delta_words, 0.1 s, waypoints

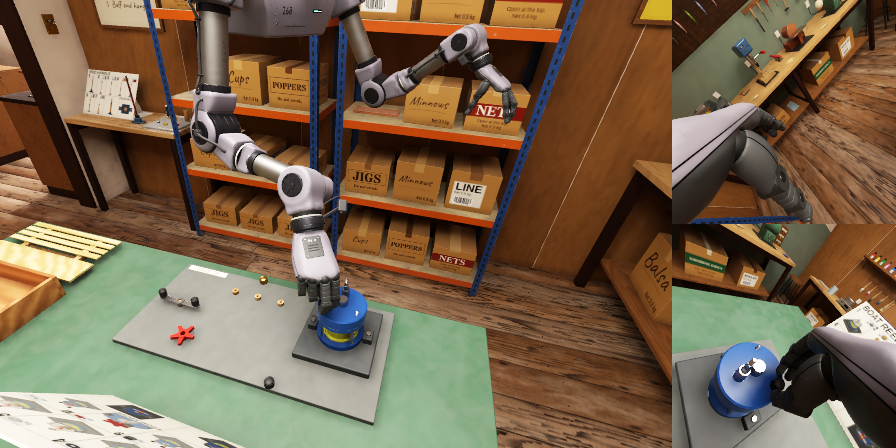R -6 479 467, 0 100 -4, 33 -4 -94, 22, tips 15 28 124, 22 65 125, 5 65 125, -11 40 65, -27 38 59. L 472 258 1032, 0 100 0, -83 0 55, 96, tips 15 12 123, 26 -105 124, 5 -106 125, -16 -106 122, -40 -102 103. Base. Camera 612, 2 55 84, 100 -4 0

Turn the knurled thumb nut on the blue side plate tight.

R down 2 near 1 ccw 20 close 6t500504500i500497500m500496500r500501500l500500500 L up 1 tipaway 0 B500500500
